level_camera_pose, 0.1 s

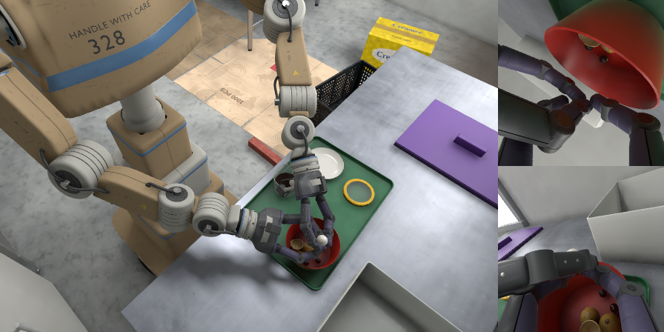R 154 655 259, 95 25 -16, -25 39 -89, 0, tips 0 -10 144, 0 5 143. L 158 653 263, 21 45 -87, 67 58 46, 24, tips 0 19 145, 0 -22 146. Base. Camera 734, 1 82 57, 100 -1 0
R538664315595525484475539411000t500500500i500500500 L540663316521545413567558546024t500500500i500500500 B500500500

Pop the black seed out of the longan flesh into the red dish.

R538664315595525484475539411005t500495502i500502503 L540662317521545413567559546021t500499500i500502500
